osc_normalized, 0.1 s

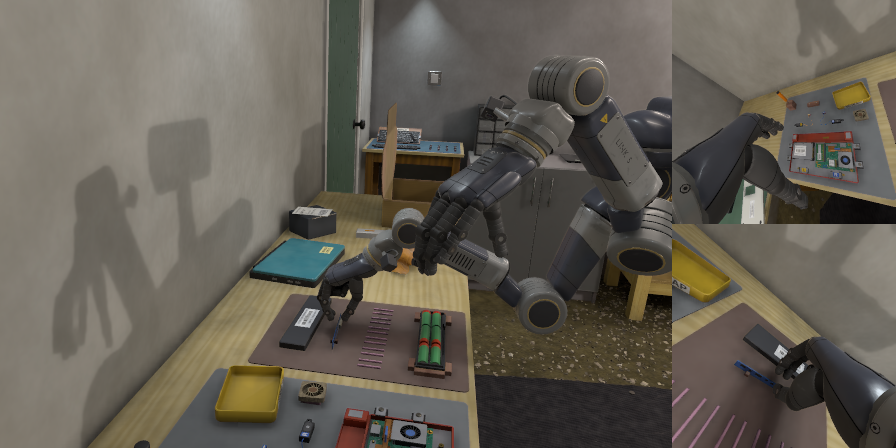R 576 -437 41, 9 -5 -100, 87 -48 10, 13, tips 15 33 124, 23 61 125, 6 61 125, -10 40 66, -21 39 59. L 568 -34 327, 0 0 -100, -100 0 0, 96, tips 15 12 123, 21 -106 124, 4 -106 125, -13 -107 122, -28 -104 102. Base. Camera 939 497 572, -33 -89 -32, -94 35 2

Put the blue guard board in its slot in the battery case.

[0.003, 0.001, -0.030, 0.000, 0.000, 0.000, 0.73, 0.000, 0.000, 0.000, 0.000, 0.000, 0.000, 0.000, 0.000, 0.000, 0.000, 0.000, 0.000, 0.000, 0.000, 0.000, 0.000, 0.000, 0.000, 0.000, 0.000, 0.000, -1.00, 0.000, 0.000, 0.000, 0.000, 0.000, 0.000, 0.000, 0.000, 0.000, 0.000, 0.000, 0.000, 0.000, 0.000, 0.000, 0.000, 0.000, 0.000]
